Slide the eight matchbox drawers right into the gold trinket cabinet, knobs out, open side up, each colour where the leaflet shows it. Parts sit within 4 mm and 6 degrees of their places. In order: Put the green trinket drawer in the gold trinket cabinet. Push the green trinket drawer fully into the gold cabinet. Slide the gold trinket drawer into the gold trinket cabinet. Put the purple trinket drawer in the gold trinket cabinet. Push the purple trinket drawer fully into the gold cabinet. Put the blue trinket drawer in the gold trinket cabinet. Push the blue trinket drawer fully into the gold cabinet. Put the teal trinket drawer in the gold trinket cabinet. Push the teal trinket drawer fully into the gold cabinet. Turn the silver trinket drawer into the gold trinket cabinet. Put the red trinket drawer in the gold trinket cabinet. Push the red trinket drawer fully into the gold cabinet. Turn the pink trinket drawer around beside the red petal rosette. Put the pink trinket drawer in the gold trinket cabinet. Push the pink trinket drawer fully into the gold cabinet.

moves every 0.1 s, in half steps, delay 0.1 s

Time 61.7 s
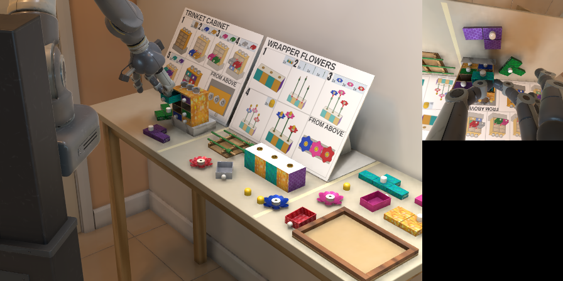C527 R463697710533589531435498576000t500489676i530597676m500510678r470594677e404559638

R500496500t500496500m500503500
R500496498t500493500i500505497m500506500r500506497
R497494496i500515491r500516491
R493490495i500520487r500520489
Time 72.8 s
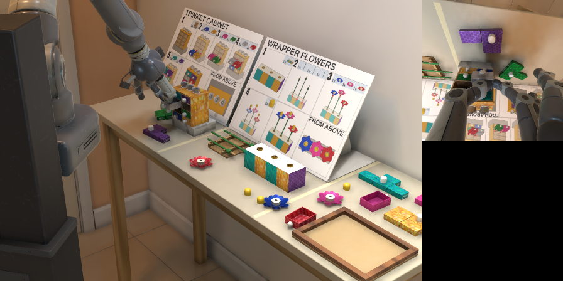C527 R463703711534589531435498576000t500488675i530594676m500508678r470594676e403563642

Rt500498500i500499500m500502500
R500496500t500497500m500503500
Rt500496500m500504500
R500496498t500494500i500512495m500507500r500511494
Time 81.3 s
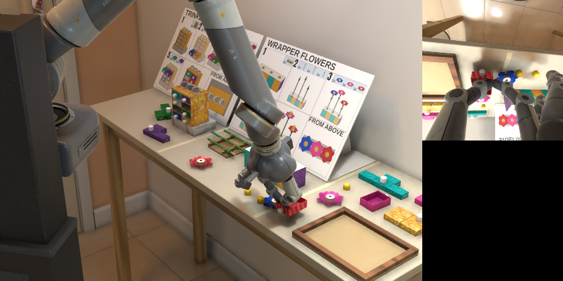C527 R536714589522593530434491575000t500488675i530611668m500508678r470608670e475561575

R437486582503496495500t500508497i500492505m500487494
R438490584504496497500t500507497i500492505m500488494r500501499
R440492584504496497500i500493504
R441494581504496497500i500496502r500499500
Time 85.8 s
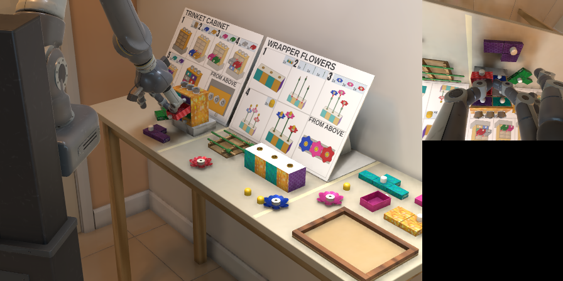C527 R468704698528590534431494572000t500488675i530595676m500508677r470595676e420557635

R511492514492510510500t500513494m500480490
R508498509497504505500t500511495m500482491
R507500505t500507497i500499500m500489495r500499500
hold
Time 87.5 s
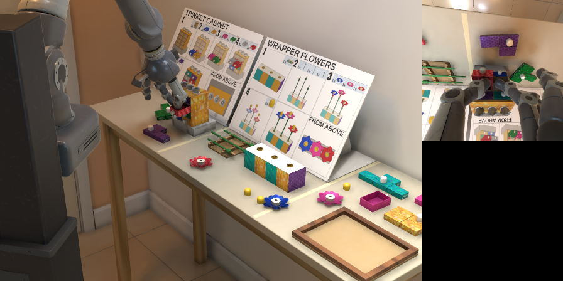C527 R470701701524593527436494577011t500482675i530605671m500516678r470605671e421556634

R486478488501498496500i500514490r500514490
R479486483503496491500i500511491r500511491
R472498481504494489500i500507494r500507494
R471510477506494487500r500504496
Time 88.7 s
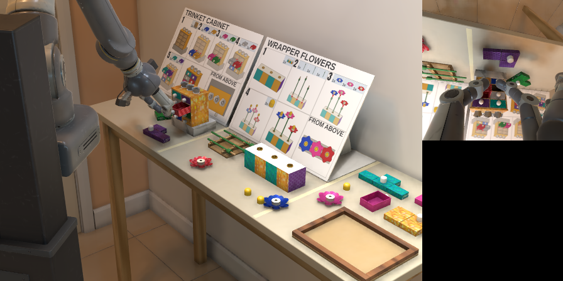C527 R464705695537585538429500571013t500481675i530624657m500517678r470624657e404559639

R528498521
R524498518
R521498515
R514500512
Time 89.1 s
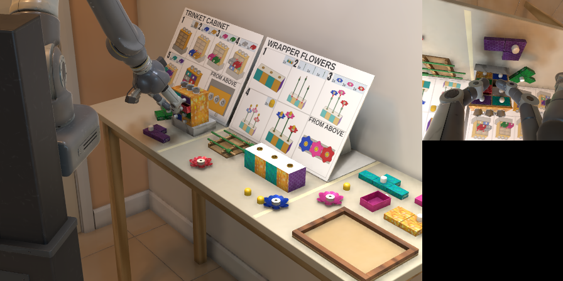C527 R469705700537585538429500571013t500481675i530624657m500517678r470624657e408560640

R509500506
hold
R500498502
Rt500499501
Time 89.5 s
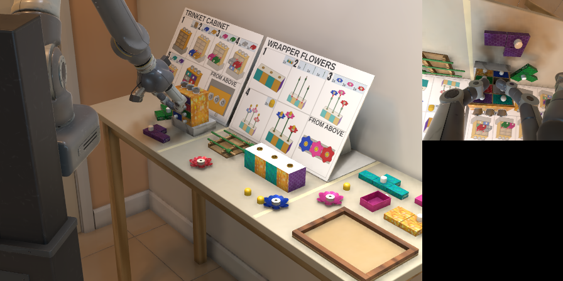C527 R470705701537585538429500571013t500481675i530624657m500517678r470624657e409561640

hold
R500498498
R494488491
R488476478
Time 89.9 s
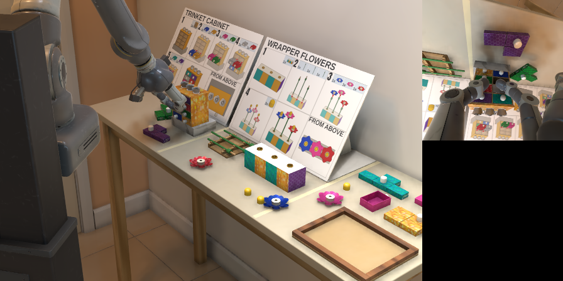C527 R470704700537585538429500571013t500480676i530624657m500517678r470624657e409560639

R500466453500502500500
R521464433500508502500
R544474427501524508500
R561484430502538514500
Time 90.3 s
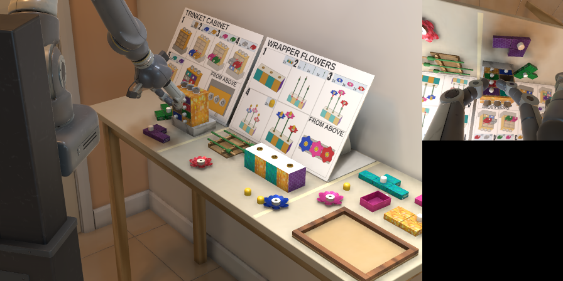C527 R474697687538585535436497576014t500480676i530624657m500517678r470624657e411552630

R571492431503538516500
R575492428502534514500
R578492423502532512500
R576492426502530512500
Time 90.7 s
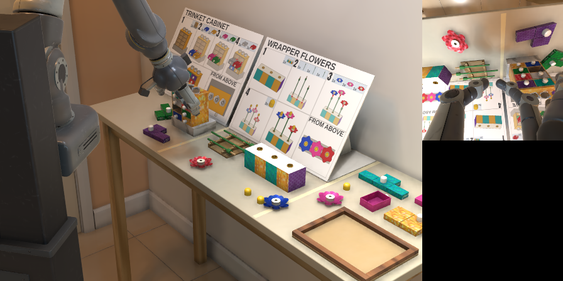C527 R488695673538588528456490589014t500480676i530624657m500517678r470624657e425548622

R576492426502530512500
R578492427502530512500
R577492428502530512500
R576492426502530510500
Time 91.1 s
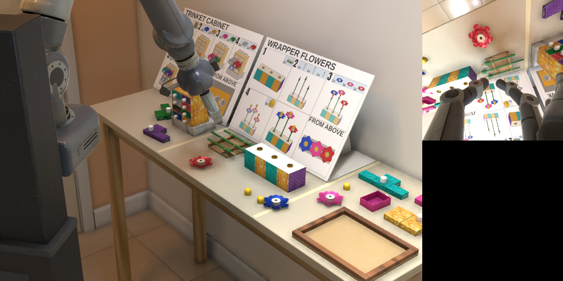C527 R507694655535592520482485597014t500480676i530624657m500517678r470624657e438547612

R576492426502530510500e543502466
R574494426502530512500
R577492428502530512500
R577492428502530510500
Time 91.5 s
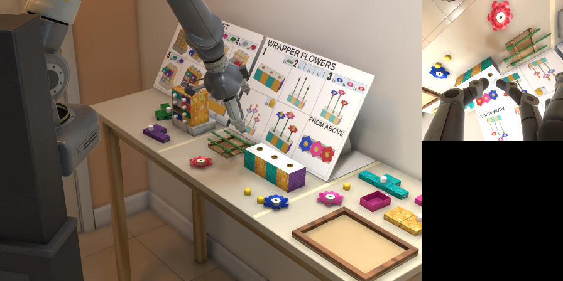C527 R521692641532594515503484599014t500480676i530624657m500517678r470624657e448548604

R576492426502532510500
R576492426504532511500
R576492426504530511500
R578494425502530512500
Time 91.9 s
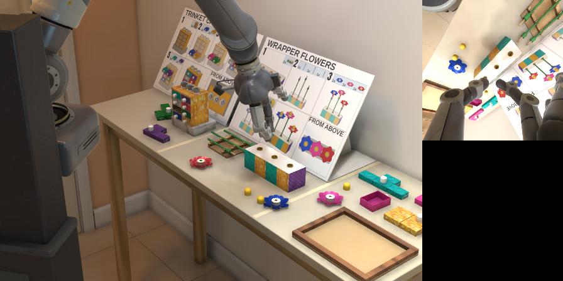C527 R538691624526596510528483594014t500480676i530624657m500517678r470624657e458551599

R579498429502534512500
R584504434502538512500
R587514440502534512500
R590522445502528510500
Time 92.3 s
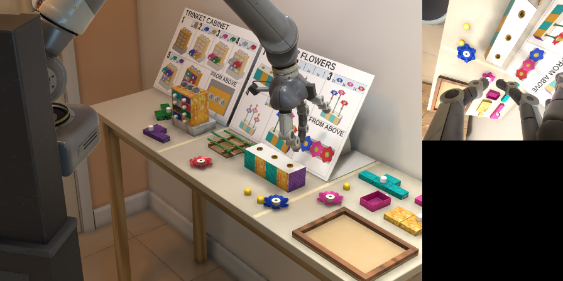C527 R559691608518598505555486582014t500480676i530624657m500517678r470624657e470561597

R591530453503526508500
R590536460503528508500
R587542466502530510500
R584544469502530510500
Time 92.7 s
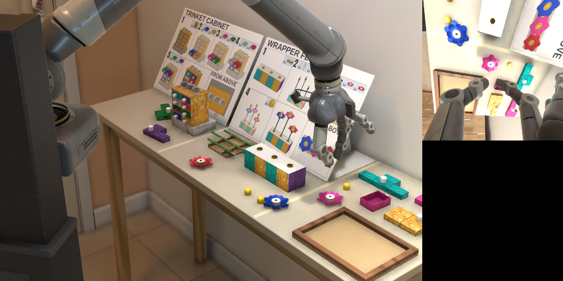C527 R578699599510599504573490568014t500480676i530624657m500517678r470624657e487580596

R576550472503526508500
R566556474503520504500
R545554480502514502500
R521546490
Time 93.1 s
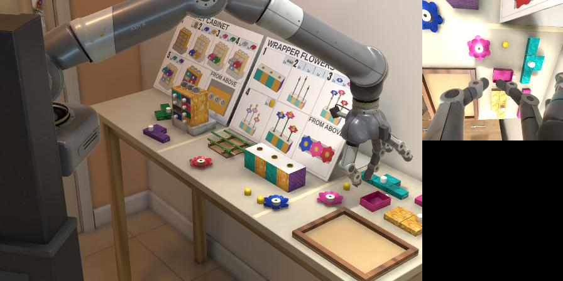C527 R592711593505600504584494555014t500480676i530624657m500517678r470624657e498603592

R506526497500502498500
hold
hold
hold
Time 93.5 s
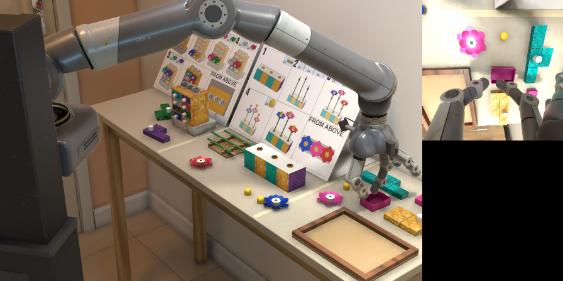C527 R593714593505600503584494554014t500480676i530624657m500517678r470624657e499605591

hold
R500500500
R500506500
R498522500500502500500
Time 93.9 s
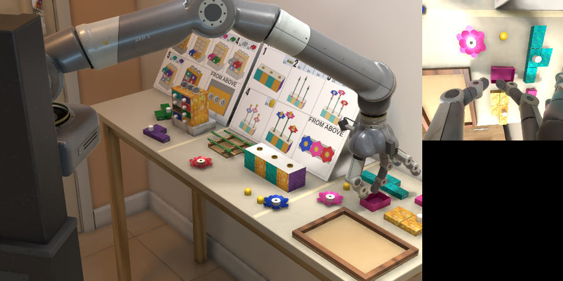C527 R593715593506600504584493554014t500480676i530624657m500517678r470624657e499606591

R498532500
R498532500
R498526498t500506500m500495500
R500516500
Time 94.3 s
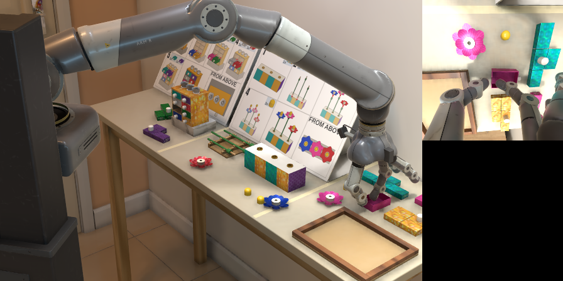C527 R593721593505600503584494553012t500481676i530624657m500516678r470624657e500609591

R500510500t500506500m500495500
Rt500506500m500495500
Rt500506500m500495500
Rt500502499m500498499
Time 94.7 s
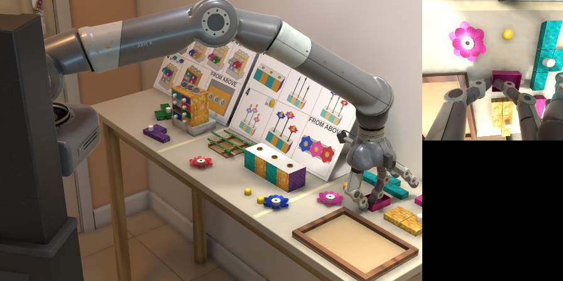C527 R593723593506600503584493553000t500487676i530624657m500511678r470624657e500610591

Rt500507496i500497503m500489494r500499502
Rt500513493i500495505m500478489r500496504
R500492500t500518491i500493506m500472485r500493506
R498476500i500492506m500473486r500493506
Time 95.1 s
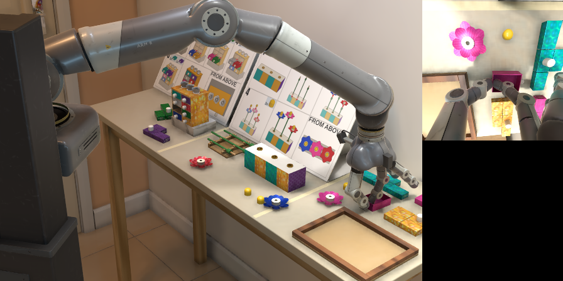C527 R593723593506600503584493553000t500489675i530621660m500509677r470622659e500610591

R494454499500498500500i500492506r500492506
R486428499500496500500i500492506r500492506e481440509
R471416499500490500500i500492505r500492506e472420511
R449424501500478500500i500492505r500492505e464406504
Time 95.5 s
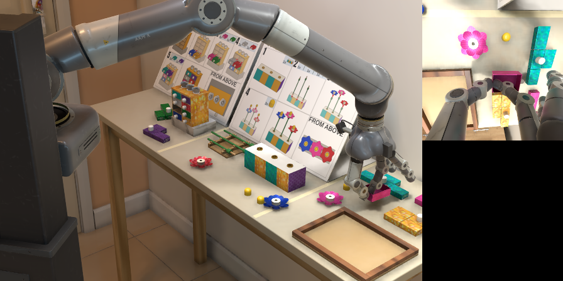C527 R589709593506600504582493556000t500489675i530610668m500509677r470612667e496597593

R429446498500462502500i500492505r500492505e459406497
R414468499500448502500i500492505r500492504
R405484501500440502500i500493504r500492504
R397494502498438502500
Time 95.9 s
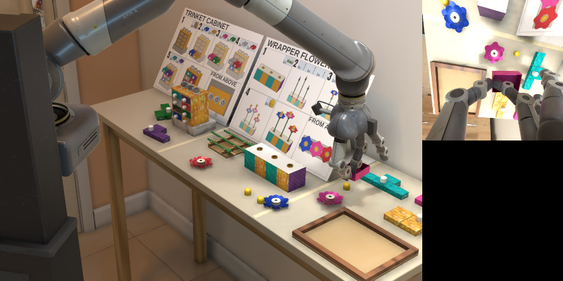C527 R574701592505600506562492578000t500490675i530602674m500509677r470603672e486577590

R393500505498436502500r500493503
R397500512500436502500
R401500515500436502500i500498501
R406500521498436502500
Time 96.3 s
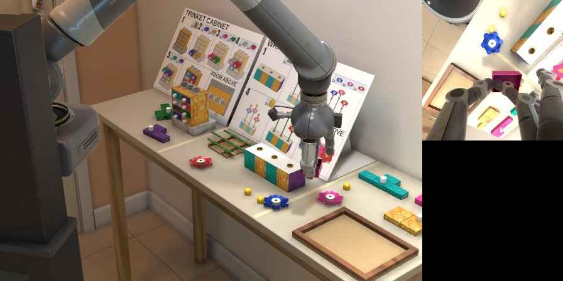C527 R549700594502600507512492599000t500490675i530598675m500509677r470595676e476563585

R410500528498436502500
R415500535500438502500
R420500539500438502500
R424500542500436502500
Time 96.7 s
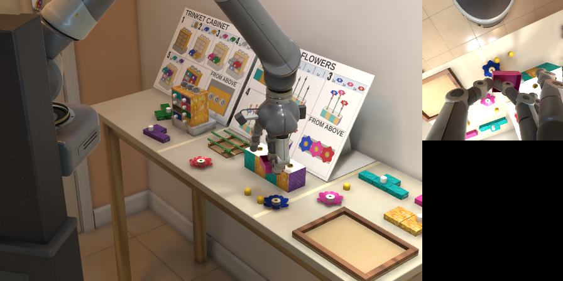C527 R530700601498600507464493593000t500490675i530597676m500509677r470595676e469556583

R425500548500436502500
R430500553500438500500
R433500559500438500500
R436500564498438502500
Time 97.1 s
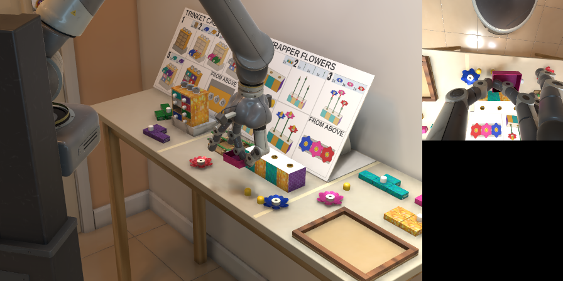C527 R514700612496600505424493565000t500490675i530597676m500509677r470595676e463552585

R439500568498438502500
R442500571500438502500
R444500575502438500500
R445500579500438500500
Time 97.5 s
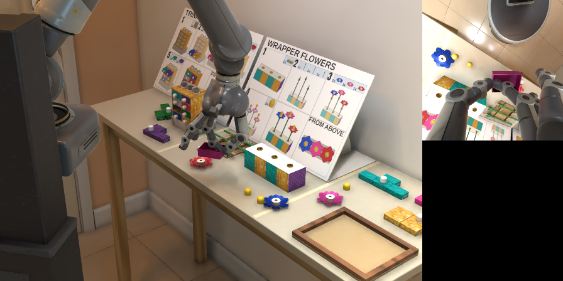C527 R503700626493600502404493528000t500490675i530597676m500509677r470595676e461551590

R448500582500438502500
R452500586500438502500
R455500589500438500500
R458500593502438500500
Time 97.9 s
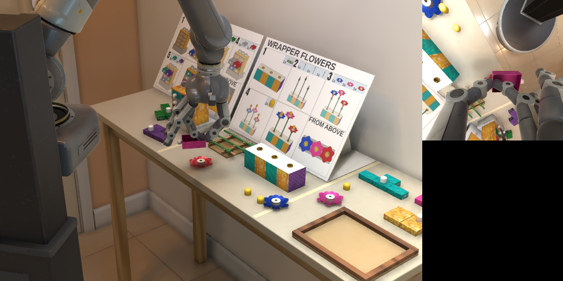C527 R491700644493600498402493480000t500490675i530597676m500509677r470595676e460553598

R458500593502436500500
R463504588500438500500
R468514583500442500500
R472532574502448500500e528544542
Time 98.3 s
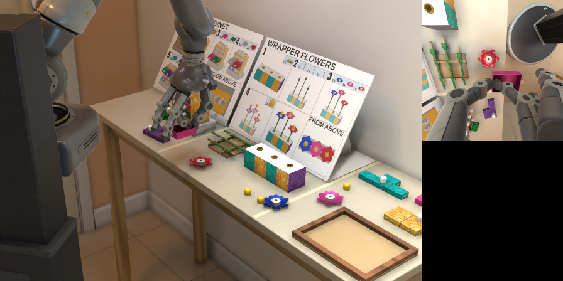C527 R482701664495600495423493437000t500490675i530597676m500509677r470595676e462558608

R478552559502460500500e543556535
R485574539502480500500e543564537
R490580524502492500500
R496566511500496500500
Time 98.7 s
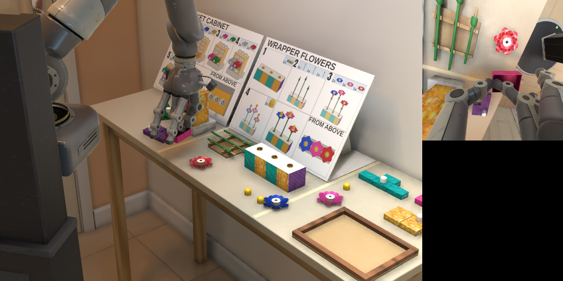C527 R478716675496600494441493419000t500490675i530597676m500509677r470595676e470571617

R499542504
R500522500
R502510500
hold
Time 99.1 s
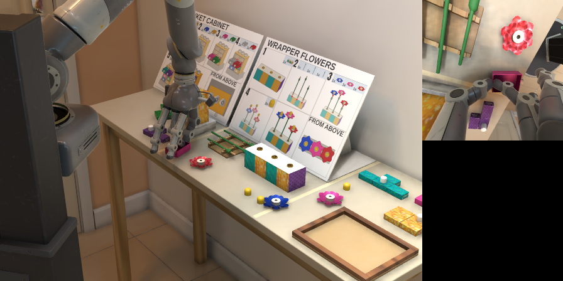C527 R478722676496600494442493419000t500490675i530597676m500509677r470595676e471576620

hold
hold
R500498498t500511495m500484492
R500496500t500502499m500497499
R500496500t500499500m500501500
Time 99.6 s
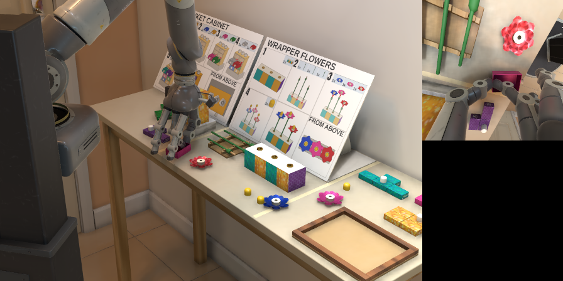C527 R478722676496600494442493419000t500489675i530597676m500509677r470595676e471575620

Rt500497500m500502500
R500498500t500496500m500503500
R500494500t500494500i500505497m500505500r500505498
R498482498504500497500t500494500i500515491m500505500r500517491
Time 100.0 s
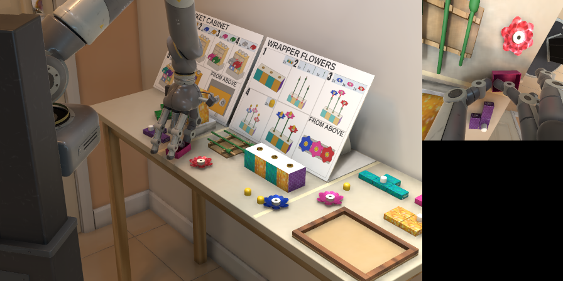C527 R478721676496600495442493419007t500484675i530600674m500514678r470598675e471575620

R497470496506502497500i500516490m500504500r500520489
R493466493508514499500i500516489r500518488
R490468490512530500500i500514490r500513490
R488480488513546504500i500511492r500509492
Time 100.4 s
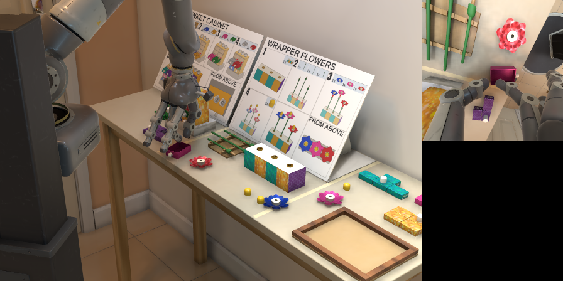C527 R476714675497600503429500429013t500481675i530621660m500517678r470620661e468567615

R487492486514556508500i500506495r500506495
R485500486514558510500
R485502486516558509500r500502499
R483502485516560507500i500501499
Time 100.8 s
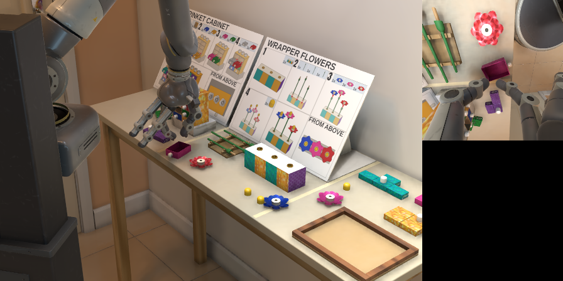C527 R473714672495599516405500468013t500481675i530624658m500517678r470625657e466563610

R481502483515560505500
R479502483515558503500
R479502485516558499500
R479500485516560497500
